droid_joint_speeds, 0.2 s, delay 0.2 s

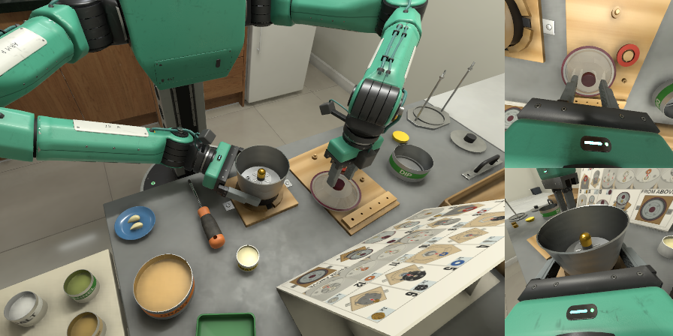R joints 93 38 -121 124 -24 -38 -68, 559 1 51, 63 73 -25, 76 -65 0, 105. L joints 99 35 -101 92 97 -84 56, 635 175 63, 0 0 -100, -1 100 0, 42. Torso joints 540. Base. Camera 906 -230 550, -58 35 -74, 46 89 6

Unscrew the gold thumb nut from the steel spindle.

[0.00, 0.00, 0.00, 0.00, 0.00, 0.00, 0.00, 0.13, 0.20, -0.12, 0.10, 0.01, 0.18, -0.18, 0.06, 0.64, -0.001, 0.000, 0.000, 0.00]
